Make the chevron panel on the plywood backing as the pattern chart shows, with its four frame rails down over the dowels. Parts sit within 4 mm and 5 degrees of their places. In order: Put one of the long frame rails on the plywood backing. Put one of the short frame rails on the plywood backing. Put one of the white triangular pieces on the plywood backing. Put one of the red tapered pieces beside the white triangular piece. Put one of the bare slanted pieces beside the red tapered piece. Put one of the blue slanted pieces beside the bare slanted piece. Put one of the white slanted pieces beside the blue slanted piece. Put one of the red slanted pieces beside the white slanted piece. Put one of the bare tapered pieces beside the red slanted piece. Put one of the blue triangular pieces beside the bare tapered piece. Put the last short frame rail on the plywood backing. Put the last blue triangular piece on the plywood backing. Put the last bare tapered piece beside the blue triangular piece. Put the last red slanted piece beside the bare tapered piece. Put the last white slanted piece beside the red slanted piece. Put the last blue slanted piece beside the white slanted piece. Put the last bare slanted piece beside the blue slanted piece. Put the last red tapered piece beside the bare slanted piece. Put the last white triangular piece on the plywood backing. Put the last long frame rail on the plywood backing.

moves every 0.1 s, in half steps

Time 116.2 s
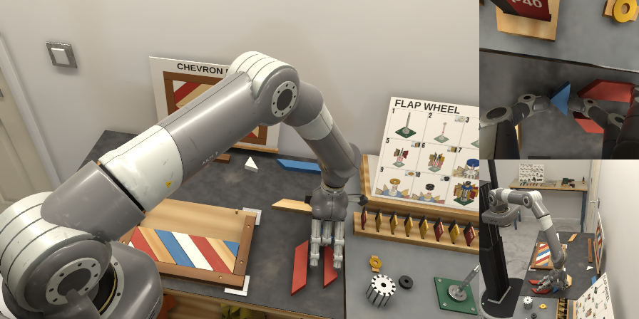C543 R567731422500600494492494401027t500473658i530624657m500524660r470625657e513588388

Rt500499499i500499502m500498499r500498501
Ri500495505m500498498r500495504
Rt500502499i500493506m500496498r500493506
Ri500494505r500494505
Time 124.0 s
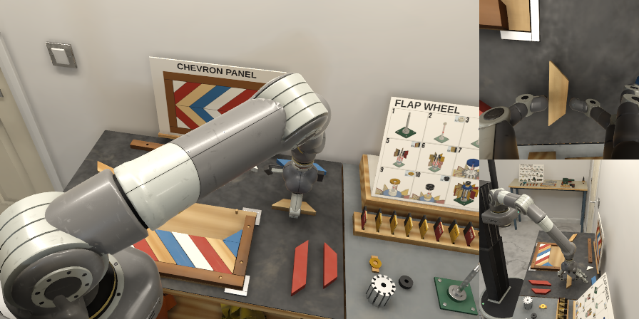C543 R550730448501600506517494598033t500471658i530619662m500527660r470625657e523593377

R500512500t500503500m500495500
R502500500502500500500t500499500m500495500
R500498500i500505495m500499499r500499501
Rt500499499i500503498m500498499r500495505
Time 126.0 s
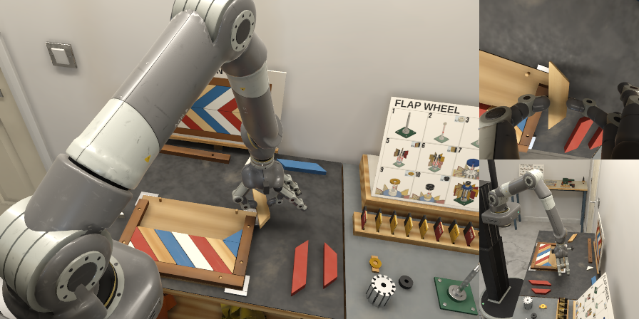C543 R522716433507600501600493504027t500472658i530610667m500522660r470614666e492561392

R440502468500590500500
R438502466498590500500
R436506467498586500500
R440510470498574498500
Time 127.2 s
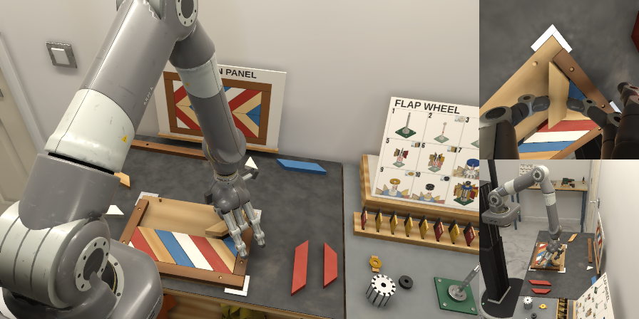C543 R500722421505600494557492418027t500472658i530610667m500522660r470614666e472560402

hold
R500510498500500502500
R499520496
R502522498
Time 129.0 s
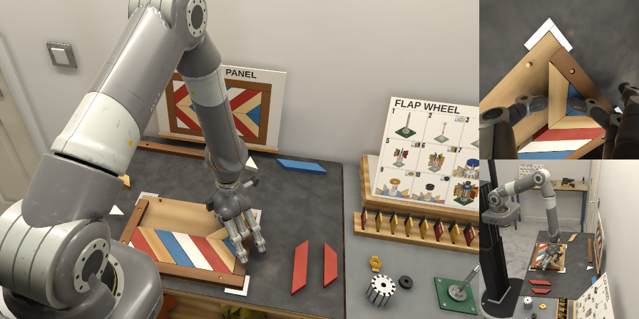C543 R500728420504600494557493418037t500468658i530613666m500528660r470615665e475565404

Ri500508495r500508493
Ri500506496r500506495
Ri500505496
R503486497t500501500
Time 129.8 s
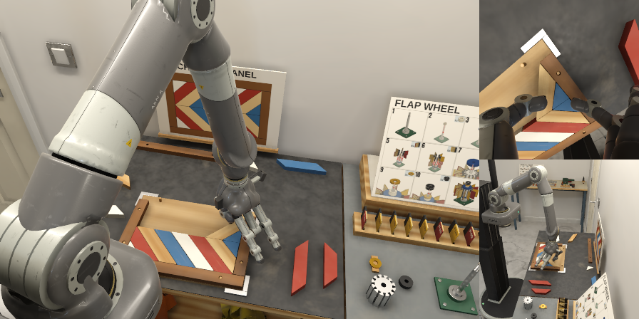C543 R509720416505600494567492426039t500468658i530624657m500530660r470624657e481558397

R608492442500448502500
R608498442500444502500
R608502442500444502500
R603510445500450500500
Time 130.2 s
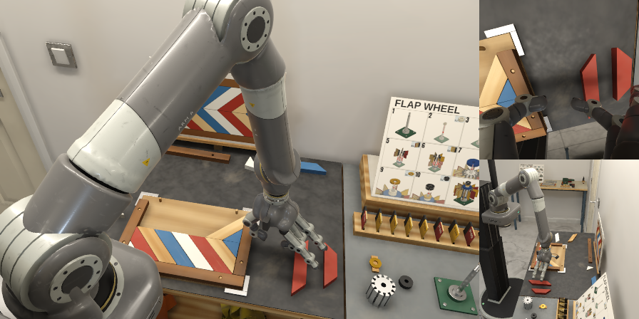C543 R530719404506600496589493456039t500468658i530625657m500530660r470624657e502558382

R592522452500460500500
R566530465500472500500
R537534480502486500500
R515530493
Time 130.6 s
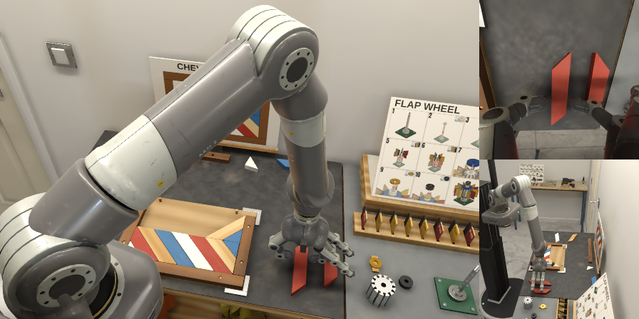C543 R548725395506600499598494483039t500468658i530625657m500530660r470624657e515565372

R503518497
R500508500
hold
R500500500
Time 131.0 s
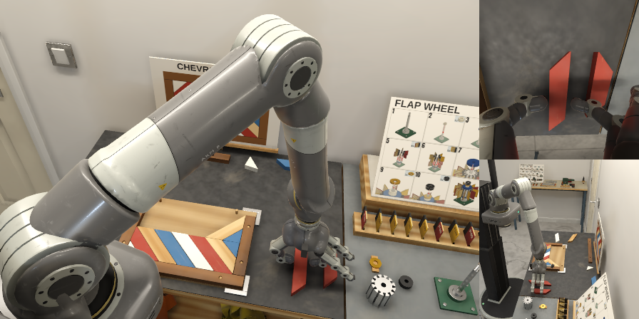C543 R549728394506600499598494482039t500468658i530625657m500530660r470624657e516567373

hold
hold
R500512498t500505500m500495500
R499522496
R500516498t500505500m500495500
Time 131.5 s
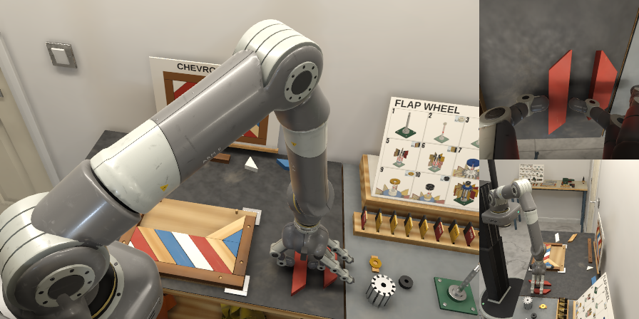C543 R549731394506600499598494482032t500471658i530625657m500526660r470624657e516569373

Rt500503500m500495500
R498500500t500498500m500495500
Rm500495500
Rt500499500m500499500
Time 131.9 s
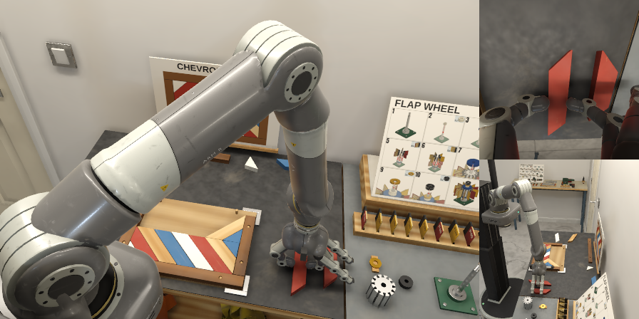C543 R549731394506600499598494482027t500471658i530625657m500522660r470624657e516569374

Rt500502499i500497503m500498499r500497502
Ri500493506r500493506
Rt500503499i500493506m500497499r500493506
R500496500i500494505r500494505
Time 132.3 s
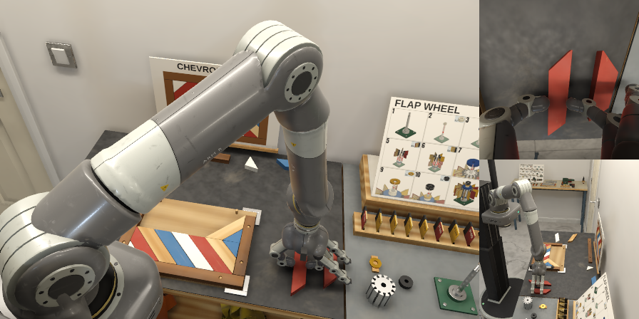C543 R549731394506600499598494482027t500472658i530619662m500522660r470618662e516569374

R500472500i500494504r500493505
R495446503500502500500m500496498
R463434520500510500500i500496503r500495503
R427440540500522500500i500497502r500497502e435442530
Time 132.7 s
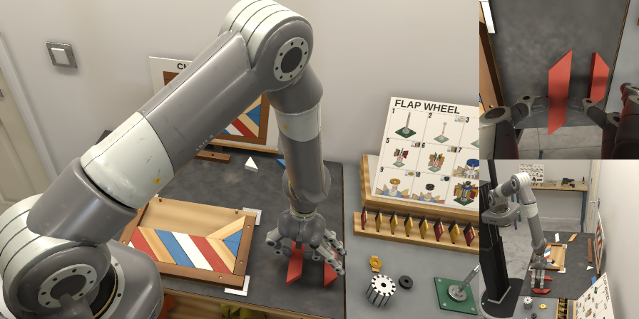C543 R546721396506600499598494479027t500472658i530614666m500522660r470613666e511561373

R404464556498534498500e422460556
R392488560498544498500e413482572
R388498561498548500500e408494575
R388498561498550500500
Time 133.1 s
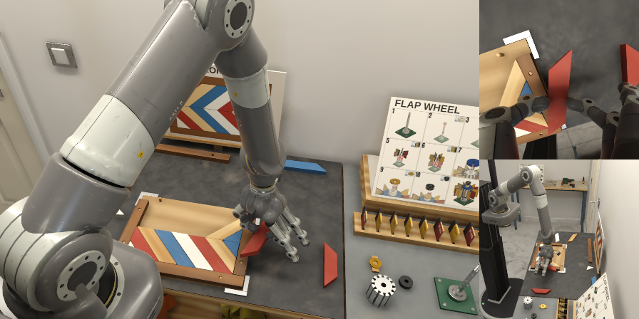C543 R519716410506600496583493445027t500472658i530611667m500522660r470611667e492555387

R389500563500548500500
R390504560500544500500
R403508552498536500500
R421512543498526500500
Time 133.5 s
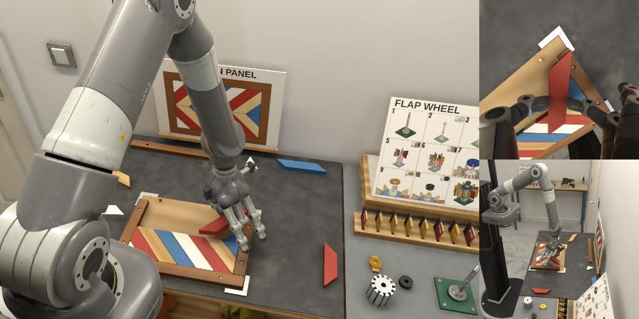C543 R496717423504600493561492422027t500472658i530611667m500522660r470611667e471556400

R449518529500514500500
R476522513500506500500
R493518504
R498510500
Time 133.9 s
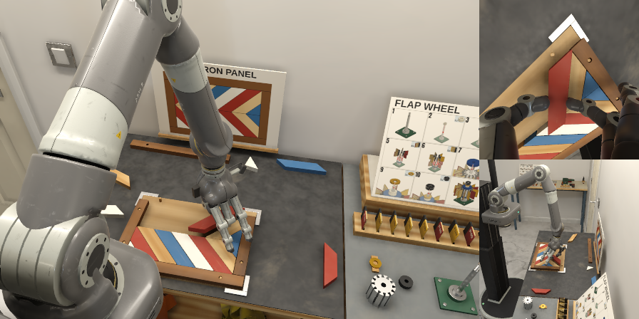C543 R491722426504600493557492419027t500472658i530611667m500522660r470611668e465560404

R498504502502500500500
hold
hold
hold
R502508498
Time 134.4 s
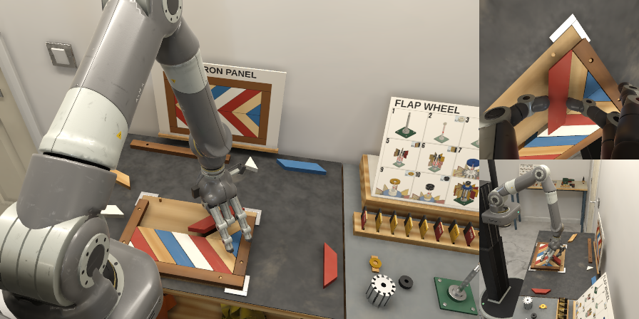C543 R491722426504600493557492418027t500472658i530611667m500522660r470611668e466560404

R502518498502500500500
R502522498
R500520498
R500514498
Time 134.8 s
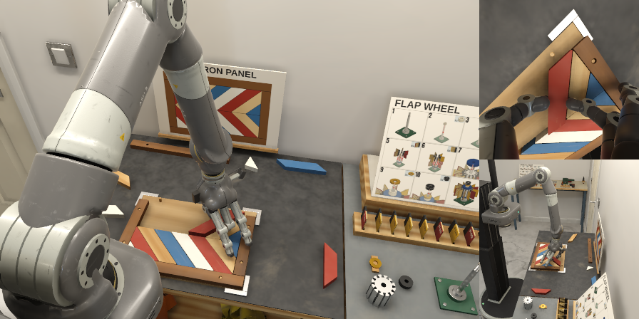C543 R491726426504600494557493418027t500472658i530611667m500522660r470611668e467564406

R500508498
R501504496
R501502496
hold
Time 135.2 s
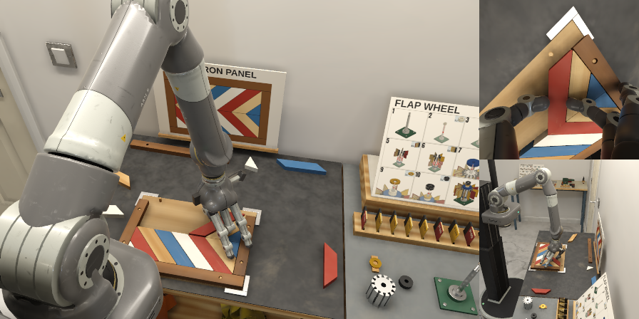C543 R491728425504600494557493418027t500472658i530611667m500522660r470611668e468565406

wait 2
Rt500501499m500498499
Rt500501500m500499500
Rt500498500m500502500
Rt500497500m500503500
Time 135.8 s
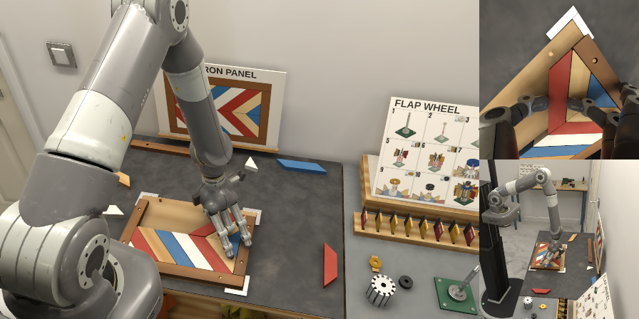C543 R491728425505600494557493418028t500471658i530611667m500522660r470611668e468565406

Rt500495500i500501499m500506500r500501499
Ri500507495m500507500r500507495
Rt500498500i500510493r500510493
Ri500510493r500510493
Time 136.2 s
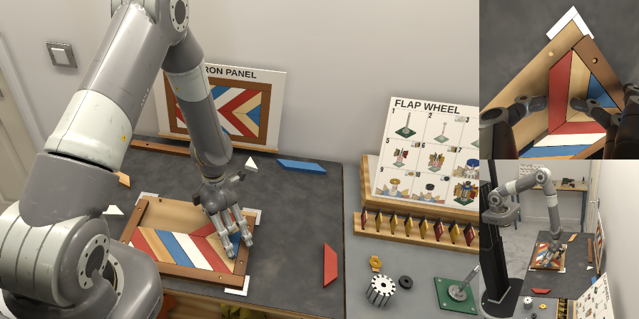C543 R491728425505600494557493418038t500468658i530619662m500529660r470618662e468565406

Ri500507494r500507494
Ri500504497r500504496
R494486501500498500500i500502498
R486462503500494500500i500505496r500502498
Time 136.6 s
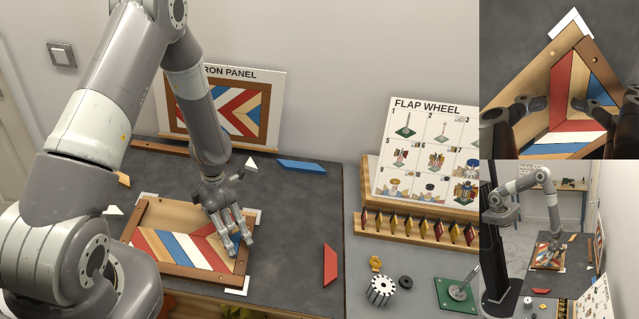C543 R490725425505600494558493419039t500468658i530622660m500530660r470623658e467563406

R456454505500474500500
R413464513500444500500i500503497
R383480519498422500500r500501500e430474497
R378492520498410500500
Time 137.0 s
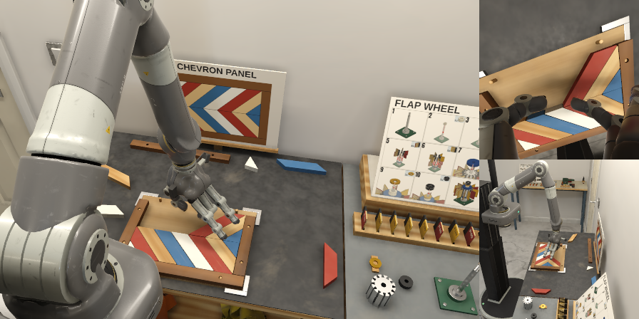C543 R470718428506600497589493455039t500468658i530625657m500530660r470625657e456555403

R385500519500404500500
R393500517500404500500
R395500514500406502500
R397500516500406502500
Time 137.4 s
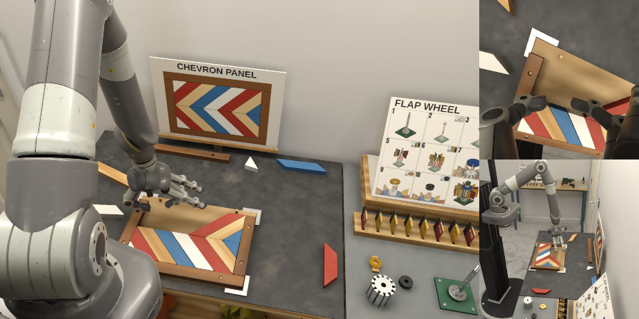C543 R446718432507600502596493528039t500468658i530625656m500530660r470625657e441554404

R399500516500404500500
R397500516500404500500
R391500517498406500500
R385502519498406500500
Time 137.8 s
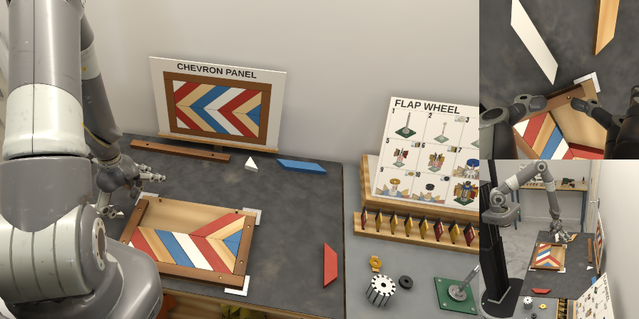C543 R425719436504600505558493581039t500468658i530625656m500530660r470625657e430555403

R387508518500414502500e473520508
R395522516500430502500e474532514
R421530513500452500500e473538516
R457534507500476500500e479536515
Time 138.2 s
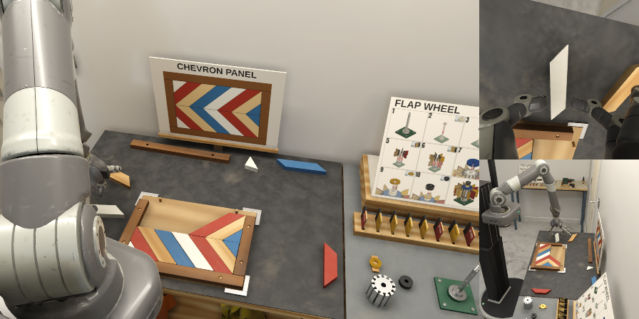C543 R403723439501600506506494600039t500468658i530625656m500530660r470625657e423562406

R484530503500492502500e486526511
R498520500e493516508
R502508500
R500502500
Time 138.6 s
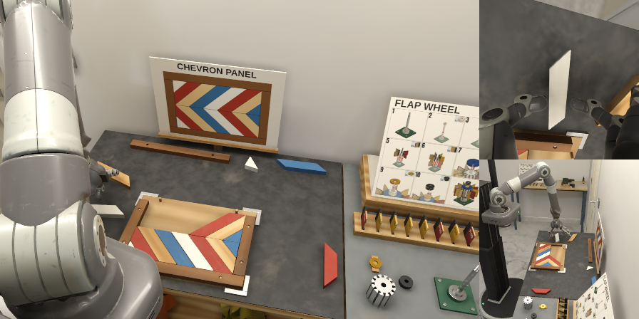C543 R400728440500600506503494600039t500468658i530625656m500530660r470625657e421566407

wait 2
R502500500
hold
R500502500t500505500m500495500
R500512500t500506500
R500522500m500495500
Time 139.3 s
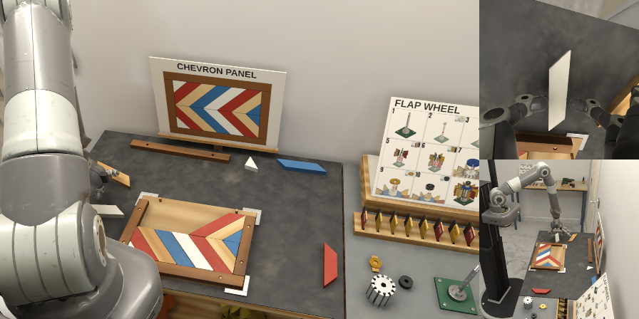C543 R400728440500600506503494600035t500469658i530625656m500528660r470625657e421567408

R500516500m500495500
R500504500t500503500m500495500
Rt500497500m500495500
Rt500499499i500499501m500498499
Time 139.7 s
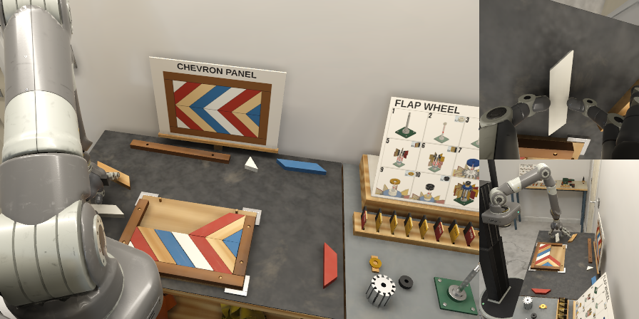C543 R400731440500600506503494600027t500473658i530625656m500523661r470625657e420569408

Rt500500499i500495505m500497498r500497502
Ri500493506m500499498r500495504
Rt500503499i500493506m500497499r500493506
Ri500495504r500492506
